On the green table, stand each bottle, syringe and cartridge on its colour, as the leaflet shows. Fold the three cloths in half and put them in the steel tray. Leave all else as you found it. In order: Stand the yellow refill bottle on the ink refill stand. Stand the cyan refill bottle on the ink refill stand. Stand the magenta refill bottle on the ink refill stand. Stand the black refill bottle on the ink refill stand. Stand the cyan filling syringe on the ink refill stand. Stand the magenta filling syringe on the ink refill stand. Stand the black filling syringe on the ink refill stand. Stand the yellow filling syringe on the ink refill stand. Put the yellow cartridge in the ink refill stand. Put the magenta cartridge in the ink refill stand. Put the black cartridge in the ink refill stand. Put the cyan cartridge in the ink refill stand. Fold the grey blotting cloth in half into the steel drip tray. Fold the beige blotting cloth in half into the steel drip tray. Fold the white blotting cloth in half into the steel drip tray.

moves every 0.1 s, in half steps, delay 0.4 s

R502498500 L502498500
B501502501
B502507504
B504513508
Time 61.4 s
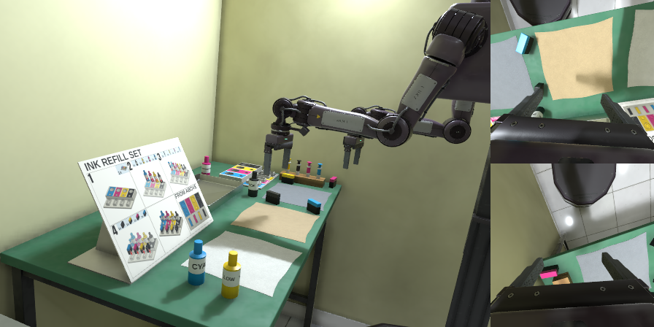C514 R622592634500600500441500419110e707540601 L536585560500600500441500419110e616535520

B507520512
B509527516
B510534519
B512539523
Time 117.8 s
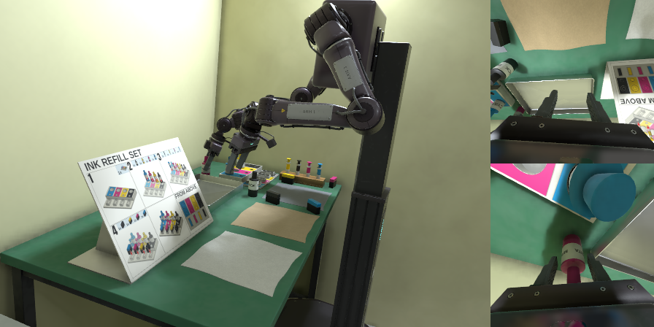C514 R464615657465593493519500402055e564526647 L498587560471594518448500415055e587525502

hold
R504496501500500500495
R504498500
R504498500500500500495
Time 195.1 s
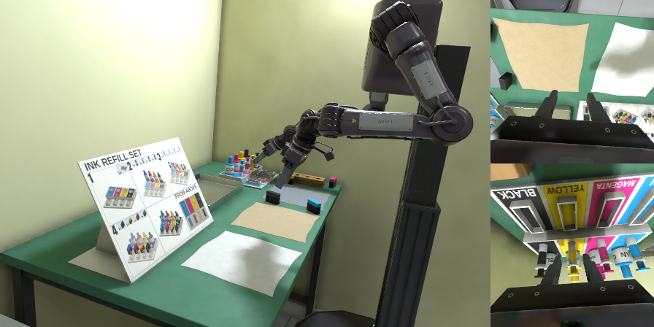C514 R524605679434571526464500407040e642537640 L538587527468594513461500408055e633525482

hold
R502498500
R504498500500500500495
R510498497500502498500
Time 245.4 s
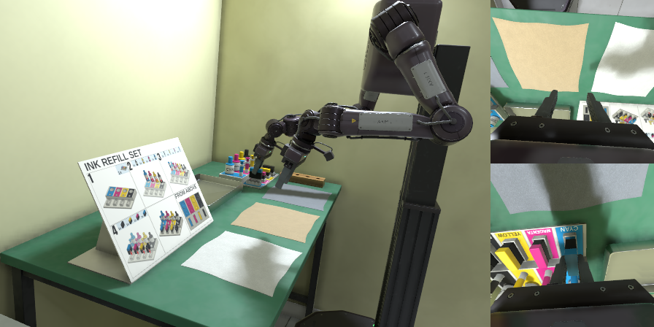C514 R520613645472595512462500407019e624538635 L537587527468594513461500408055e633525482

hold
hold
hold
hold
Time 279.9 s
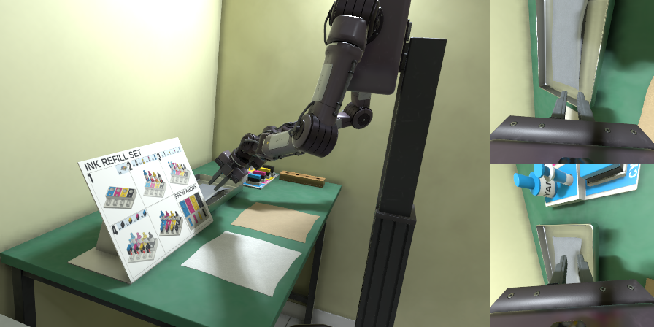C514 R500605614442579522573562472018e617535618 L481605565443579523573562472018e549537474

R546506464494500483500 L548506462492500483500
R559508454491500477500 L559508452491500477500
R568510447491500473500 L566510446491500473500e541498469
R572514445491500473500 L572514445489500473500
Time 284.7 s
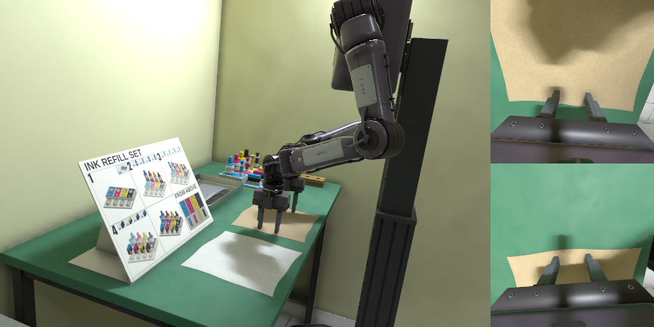C514 R550626577500600500593500464046e631536598 L531626527500600500593500464046e583534464

L502504498500500500497
R502504500500500500497
L502504498500500500497
R502504500500500500497
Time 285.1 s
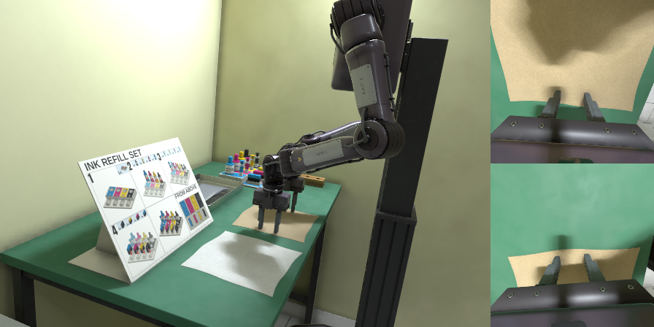C514 R550626577500600500593500464042e630536598 L531626527500600500593500464042e583534464

L502504500500500500497
R502504500500500500497
L502504498500500500497
R502504500500500500497
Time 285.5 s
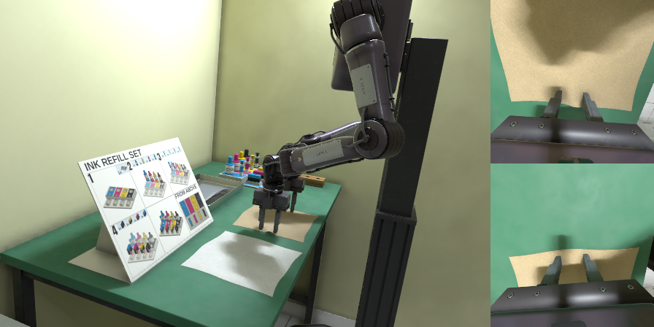C514 R550626577500600500593500464038e630536598 L531626527500600500593500464036e583534464

L500504498500500500497
R502504500500500500497
L502504498500500500497
R502504500500500500497
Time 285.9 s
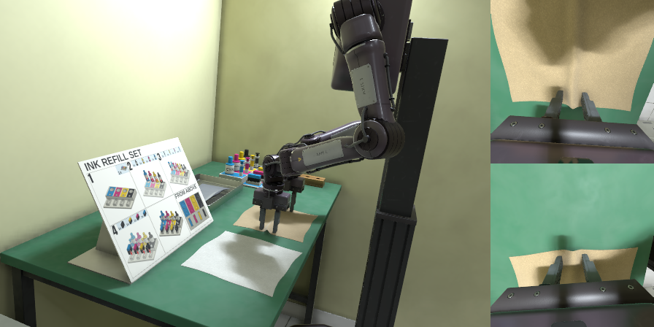C514 R550626576500600500593500464034e630536598 L531626527500600500593500463032e583534464

L502504498500500500497
R502504500500500500497
L502504498500500500497
R502504500500500500497
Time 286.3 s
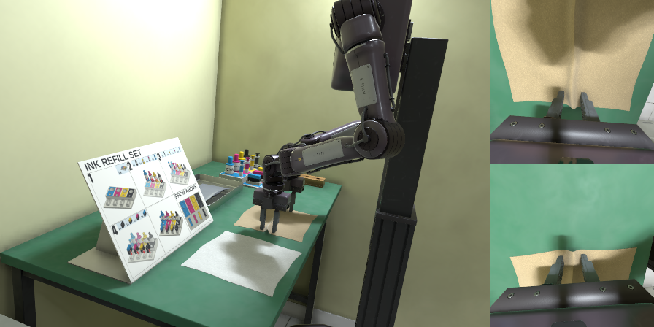C514 R550626576500600501593500464029e630536598 L531626527500600500593500463030e583534464

L502504498500500500497
R502504502500500500497
L502504498500498500497
R502504500500500500497
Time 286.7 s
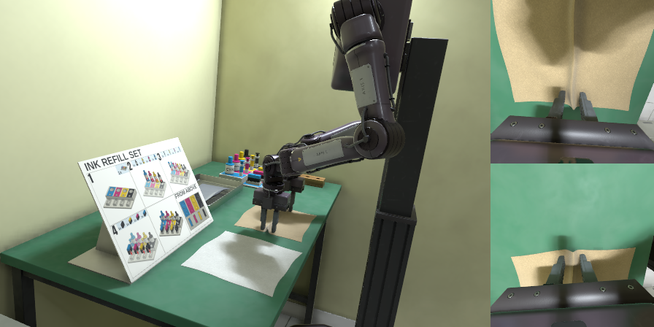C514 R550626576500600501593500464025e630536598 L531626527500600500593500463026e583534464

L502504500500500500497
R502504500500500500497
L500504498500500500497
R502504502500500500497
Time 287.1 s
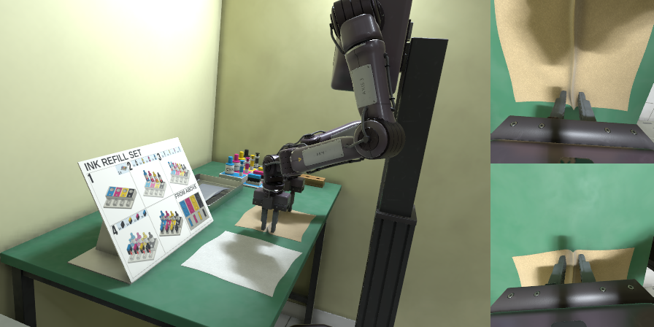C514 R550626576500600500593500464021e630536598 L531626527500600500593500464021e584534464

L502504498500500500497
R502504500500500500497
L502504498500500500497
R502504502500500500497
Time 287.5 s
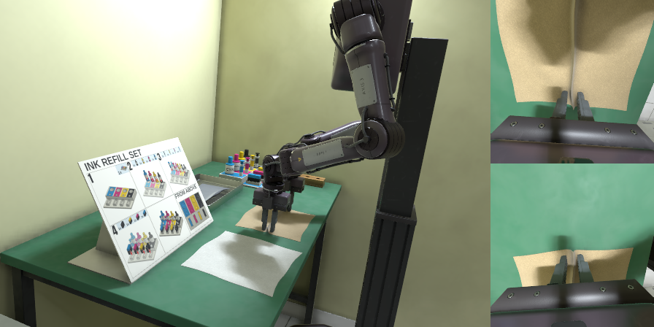C514 R550626576500600500593500464017e630536598 L531626527500600500593500464017e584534464

L502504500500500500497
R502504500500500500497
L502504498500500500497
R502504502500500500497
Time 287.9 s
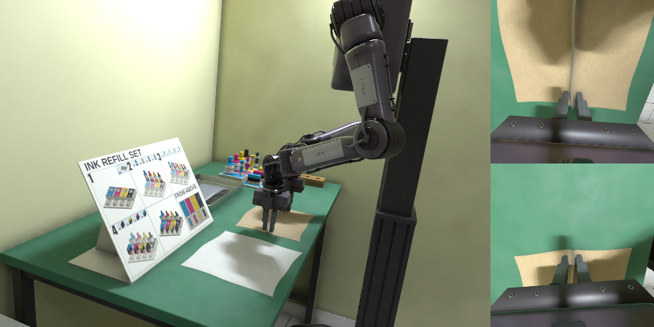C514 R550626576500600500593500464012e630536598 L531626527500600500593500463013e584534464

L500504498500500500497
R502504500500500500497
hold
hold
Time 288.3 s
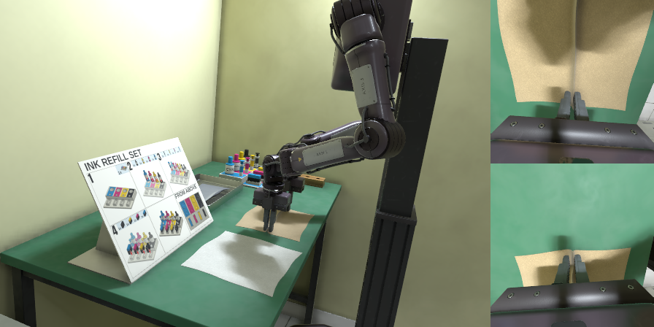C514 R550626576500600500593500464004e631536598 L531626527500600500593500463006e584534464

hold
L502504498500500500507
R502504502500500500507
hold
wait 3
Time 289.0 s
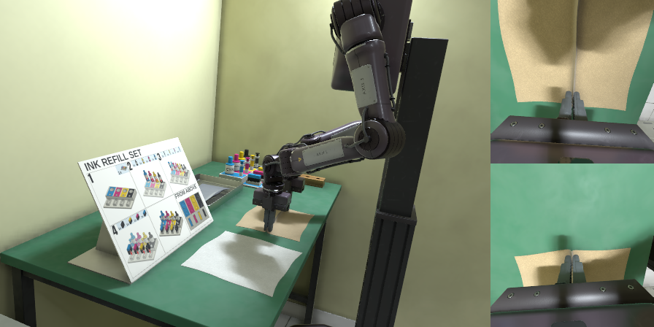C514 R550626576500600500593500464003e631536598 L531626527500600500593500463003e584534464

hold
R502504500500500500492 L502504498500500500492
hold
R502502502 L502502498
R502498502 L502498498
R502492500 L502494498
R502486500 L502486500500498500500
R502480500 L502478500
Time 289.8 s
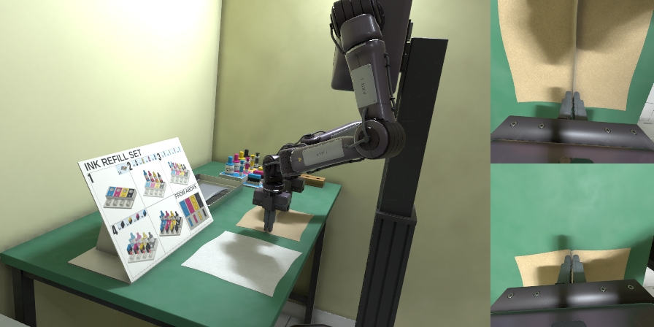C514 R550626576500600500593500464003e631536598 L531626527500600500593500463003e584534464

R502474500502500502500 L502472500
R502466500 L500468498500500502500
R500462502500500504500 L498464500500500504500
R500460500500500504500 L498460500501500506500
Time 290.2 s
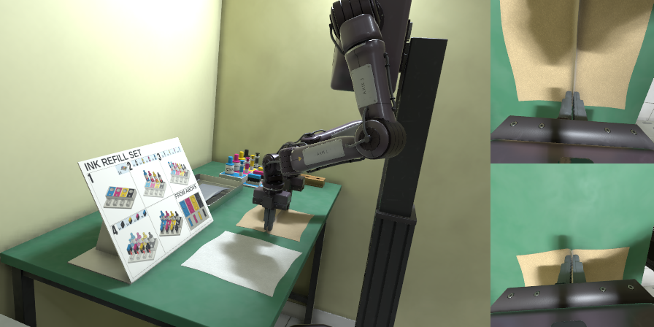C514 R550624577500600500593500464002e632536598 L531624527500600500593500464002e585534463

R500458502502500504500 L500458500501500506500
R500458500503500506500 L500456500503500506500
R498458502503500506500 L498456502503500506500
R495456505503500506500 L497458504503500506500
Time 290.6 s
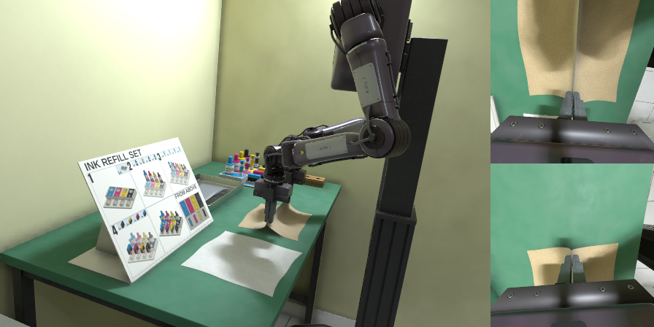C514 R550616577498600501593503464002e634535601 L531616527498600501593502464002e586532460

R491456507503500510500 L491458507503500508500
R487458512505500511500 L485458512503500512500
R482458518506500513500 L482456516506500515500
R476458521506500515500 L476456521506500517500
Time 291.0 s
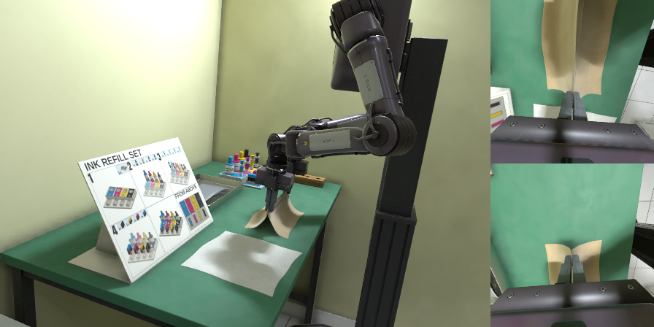C514 R549607577494600503593507464002e636533607 L530607528494600502593507464002e586530456

R473458524506500517500 L473458524506500517500
R471460526508500519500 L471460526506500517500
R469462528508500517500 L469462528508500517500
R466470532506500515500 L465470528506500515500e435496496
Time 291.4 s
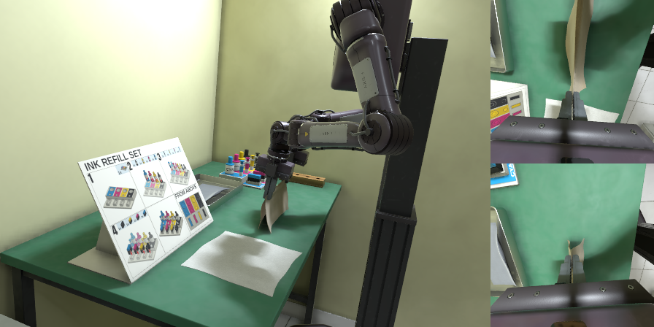C514 R546597580484599506592517464002e634531617 L526597531484599506592517464002e577528449

R462478533504500514500 L463478531505500511500e447504509
R458486535503500510500 L458486533503500510500e467514524
R454492536503500508500 L454494538503500508500e483520538
R453496540503500508500 L453498540503500508500
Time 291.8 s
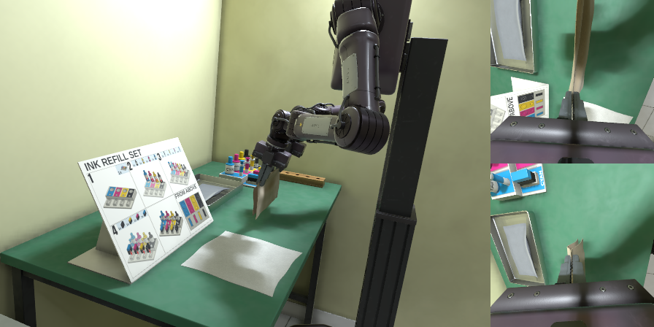C514 R538589586472595512589531465002e630528627 L519589537471595511589531466002e562527446

R451498540503500508500 L449498541503500508500
R449500541503500506500 L449498541503500506500
R449498541503500506500 L448498539503500506500
R451498540503500508500e477516475 L450498538503500508500
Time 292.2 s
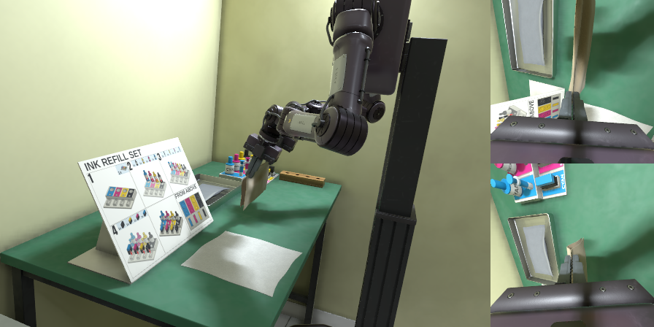C514 R528586594465593514586538466002e630530622 L509586545465593513587537467002e555531453

R451496540503500508500e472514481 L450496538503500508500
R450498538503500506500e466514486 L450498536503500506500
R448498535503500506500e460512489 L448498535503500506500
R446498533503500506500e457510491 L445498531503500506500
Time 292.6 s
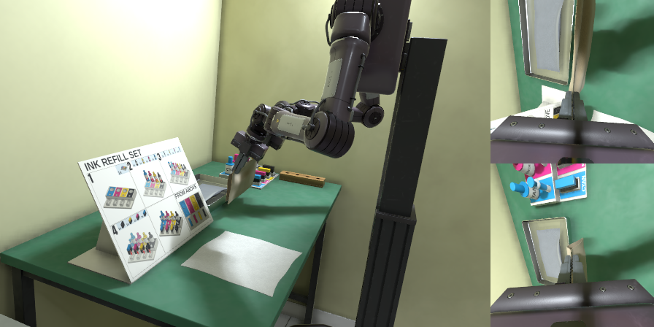C514 R516586603461591515585542467003e626534615 L497586554461591515585542467002e551535463

R443498529503500506500e453508494 L445498529503500506500
R443498525503500506500 L443500525
R442498523 L440498523502500504500
R442498523502500504500 L442498521502500504500
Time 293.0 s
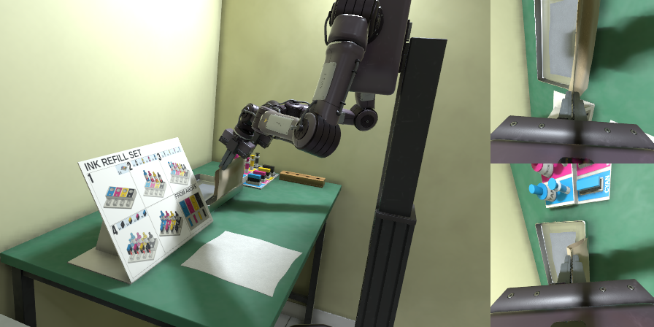C514 R505586612457589517583546468003e617537612 L485586562457589516583546468002e547536472

R442498521502500504500 L442498521503500506500e470492536
R442498523502500504500 L442498521e466490536
R442498521501500506500 L444500521500500504500
R448502520 L448502520500500504500
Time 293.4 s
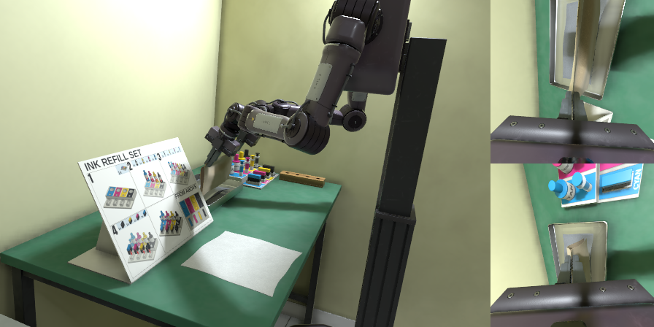C514 R491586618454587518581549469003e605538612 L472586568454587517582549469002e543537482

R456504518 L456504518
R465508514502500502500 L465508512502500502500
R475512509 L475512509
R483514506 L483514506
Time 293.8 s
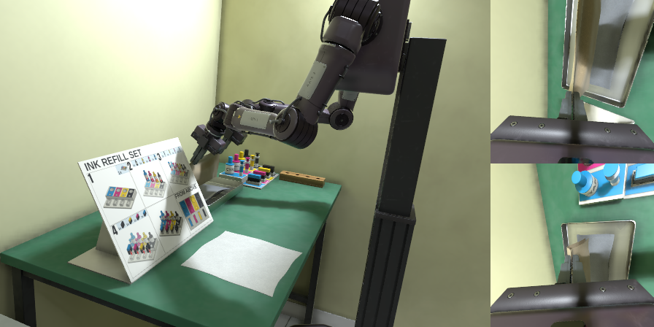C514 R478587623452586519580552469003e594537612 L459587573452586518580551469002e536534490

R488516503500500502500 L488516503500500502500
R492516503 L490514501
R492512503 L492512501
R496508500 L496508500
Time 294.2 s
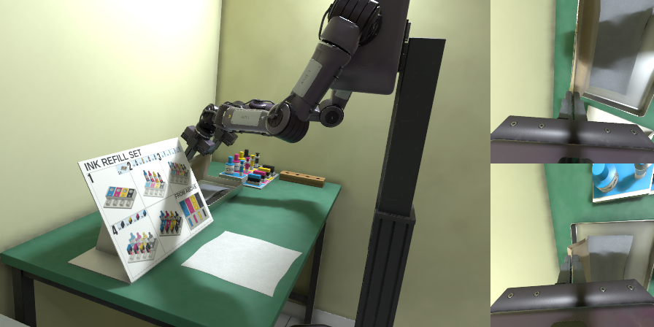C514 R470590626451585519580552469003e587535613 L451590576452585519580552470002e533533495

R500504500 L498504500
R502500500
L502500498
hold
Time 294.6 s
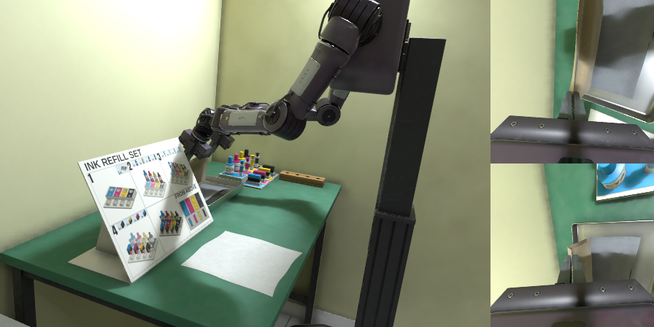C514 R468593627451585519579553470003e585534613 L449593577451585519580552470002e532532497

hold
hold
hold
L502496498
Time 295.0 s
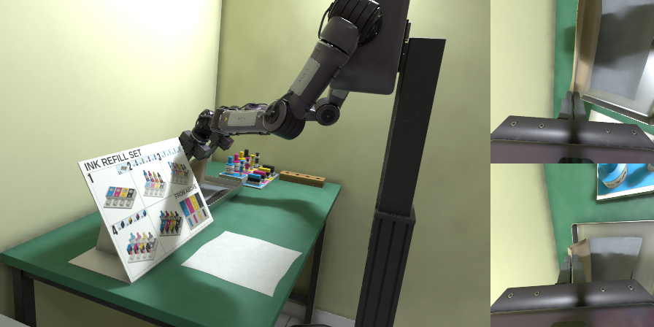C514 R468594627451585519579553470003e585534613 L448594577451585519580553470002e532532497

hold
L501498496
hold
hold
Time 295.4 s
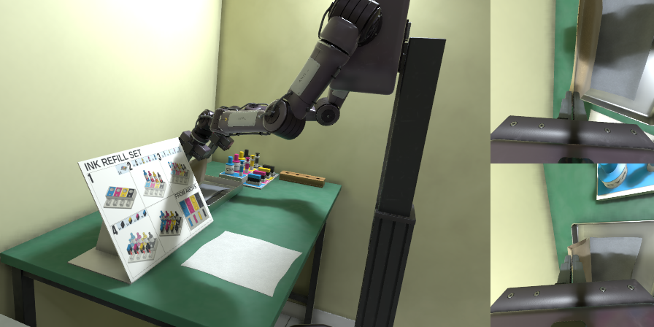C514 R468594627451585519579553470003e585534613 L448594577451585519580553470002e532532497

L502498498
hold
hold
hold
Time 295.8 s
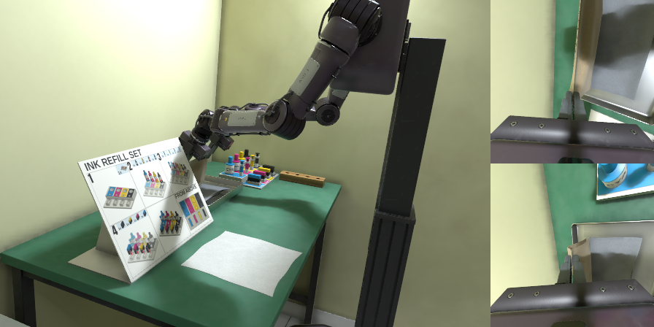C514 R468594627451585519579553470003e585534613 L448594577451585519580553470002e532532497

R502500500 L502500498
R502504500 L504504498
R504508498 L506508497500502502500
R506510497 L505510495
R509512495500500502500 L509512495
R513514494 L513514494
R519514494 L519514492500500502500
R521510491500500502500 L521512491
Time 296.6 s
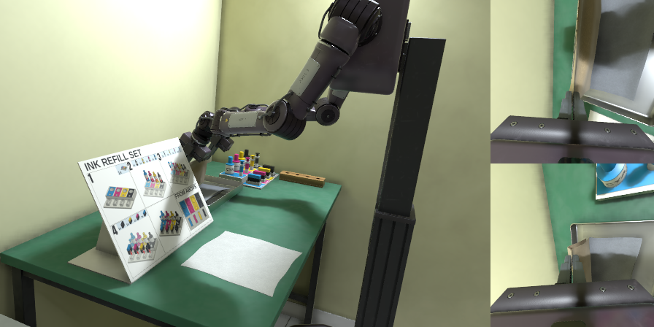C514 R468596627451585519579553470003e585534613 L449596577451585519579553469002e532532497

R523510491 L521510489500500502500
R523510489 L523510489500500502500e502502486
R521512491502500502500 L523512489500500504500
R521516491502500504500e515506494 L521514489
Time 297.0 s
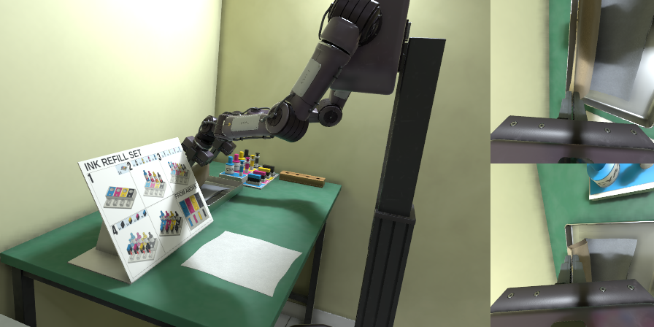C514 R471599625450584519579554469003e588535613 L452599576450584519579554469002e534533495

R521516491 L521516491502500502500
R523518491500500504500 L521518491502500504500
R523518493502500504500 L521518491
R521520491 L521520489500500504500
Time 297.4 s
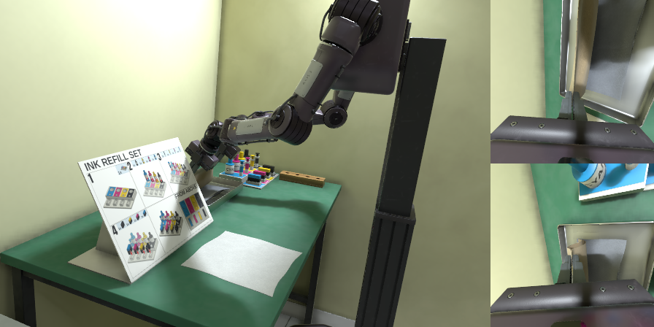C514 R476602624449583520578555470003e593537612 L457602574449583520578555469002e536534491

R519518492502502504500 L519520490
R521520491 L519520490500500504500
R521518493500500504500 L521520491
R519518494 L521520491502500502500
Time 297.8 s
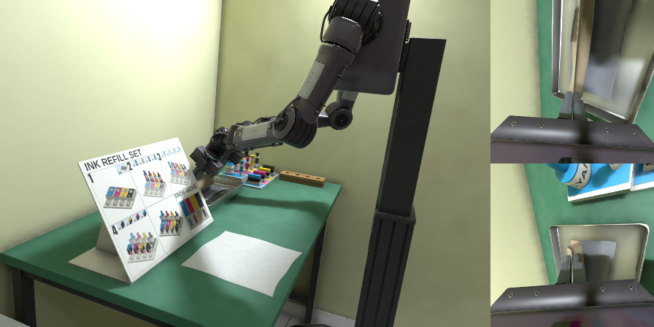C514 R481607622447582521576557470003e597537612 L462607572446582521576557470002e539535488

R519520494502500502500 L517518492502500504500
R517518494502500502500 L517518492
R517518494 L517518492
R517518494500500502500 L515518492500498502500
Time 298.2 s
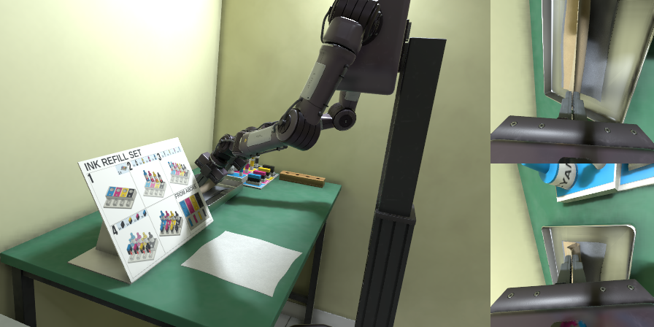C514 R484611620445581521575559470003e601538612 L465611570445581522575559470002e541536486

R517518494500500504500 L515518492
R517518494 L517518494500500502500e500498498
R515516494502500502500 L515514494500500504500
R511512495 L511512493
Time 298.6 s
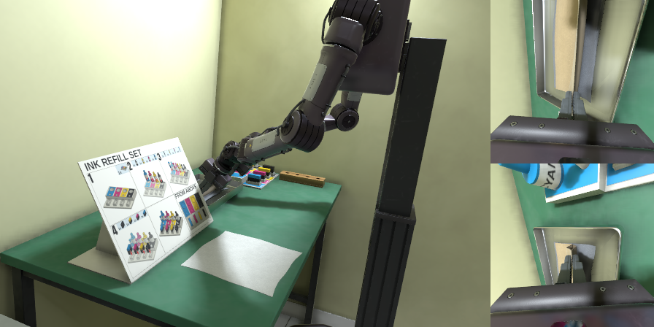C514 R488616619444580522575560471003e603538611 L469616569444580522574560471002e543537486

R507508495 L509510495
R506504497 L506506497
R506502499 L504502498
R504500500
